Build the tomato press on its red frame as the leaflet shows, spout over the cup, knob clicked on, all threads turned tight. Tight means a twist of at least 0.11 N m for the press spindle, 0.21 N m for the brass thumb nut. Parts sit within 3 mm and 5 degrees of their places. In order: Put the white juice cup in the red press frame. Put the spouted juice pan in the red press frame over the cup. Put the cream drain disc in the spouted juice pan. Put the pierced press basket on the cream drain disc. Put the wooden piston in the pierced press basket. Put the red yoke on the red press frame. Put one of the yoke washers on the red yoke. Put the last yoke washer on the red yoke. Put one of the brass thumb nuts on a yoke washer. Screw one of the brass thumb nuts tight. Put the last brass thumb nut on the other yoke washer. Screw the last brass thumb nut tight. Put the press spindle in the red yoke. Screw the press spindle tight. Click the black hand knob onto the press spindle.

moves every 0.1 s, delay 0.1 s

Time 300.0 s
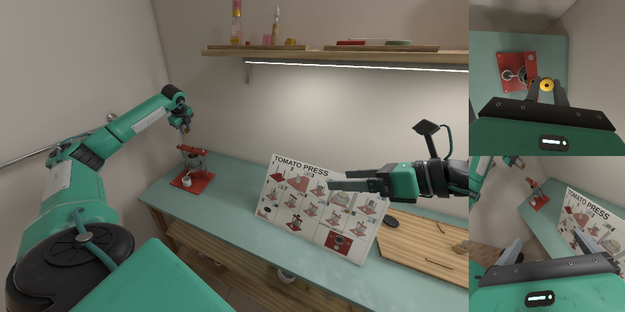C536 R566569322441558556578524557110e631609241 L437593432497593536559473576027e386570341

L486511497482501499500
L487516496482501499500
L488519496483501499500
L492521498488500499500
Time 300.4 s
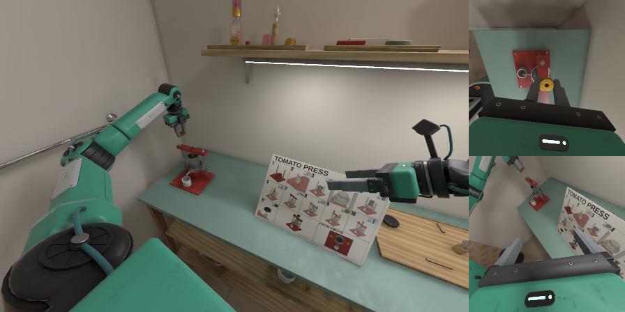C536 R566569322441558556578524557110e631609240 L431600431499600510560493580027e392572346

L496520500493500499500
L498514500497500500500
L500507499
hold
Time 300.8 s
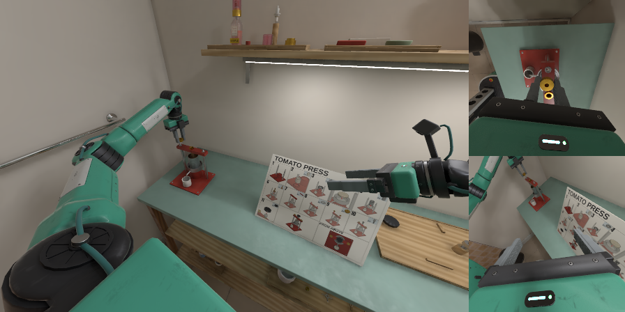C536 R566569322441558556578524557110e631609240 L429607431500600500560500580027e394574347

hold
hold
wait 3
L499498499
L497499501
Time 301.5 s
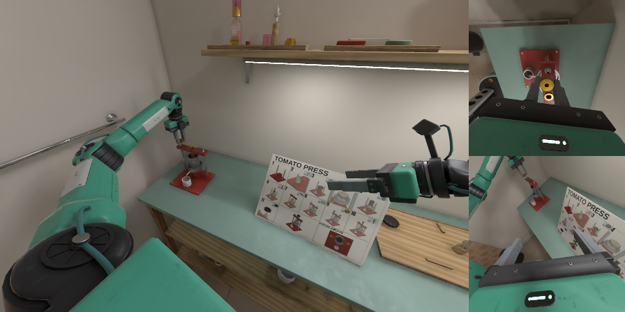C536 R566569322441558556578525557110e631609240 L429608431500600500560500580027e394574347

L496500502
L496500502
L496500502
L496500501
